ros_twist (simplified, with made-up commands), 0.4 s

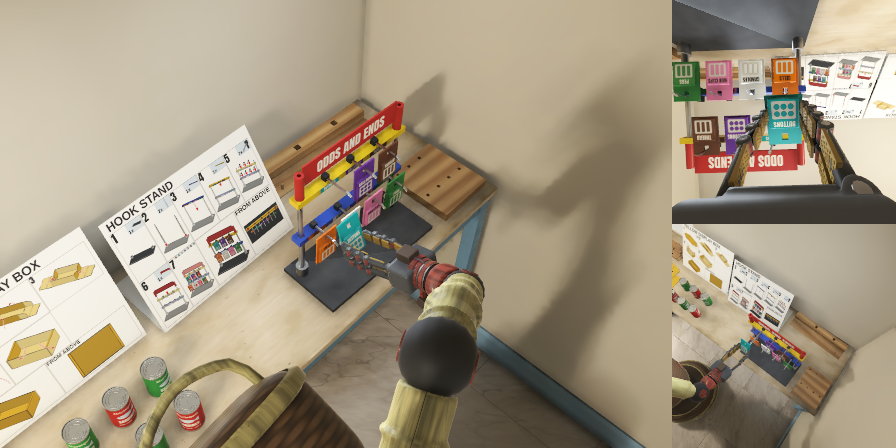R 563 -301 214, 92 21 -34, -23 97 -1, 50. Base. Camera -220 281 1481, 53 -35 -78, -54 -84 1

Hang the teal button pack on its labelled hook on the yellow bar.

twist: {linear: {x: 0.031, y: -0.064, z: 0.050}, angular: {x: 0.14, y: -0.62, z: -0.02}}
gripper: {position: 0.047}
cmd_vel: {linear: {x: 0.000, y: 0.000}, angular: {z: 0.000}}
